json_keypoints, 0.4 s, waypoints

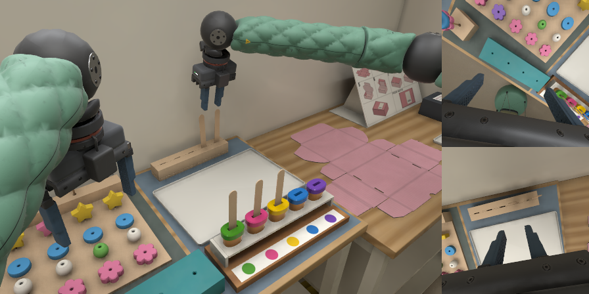R 990 -367 217, 18 -7 -98, -37 -93 0, 35. L 858 124 273, 0 0 -100, 0 -100 0, 110. Camera 519 324 601, 45 -71 -54, -85 -53 -1
{"right": {"points": [968.4, -358.7, 334.4, 1000.4, -341.6, 216.8, 980.2, -392.7, 216.7]}, "left": {"points": [858.6, 124.0, 393.2, 858.4, 59.4, 273.0, 858.3, 189.4, 273.5]}}

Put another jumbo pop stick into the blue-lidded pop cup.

{"right": {"points": [1018.5, -386.7, 299.7, 1051.1, -369.4, 182.3, 1031.6, -420.7, 182.2]}, "left": {"points": [858.8, 123.7, 393.1, 858.5, 59.1, 273.0, 858.3, 189.1, 273.3]}}
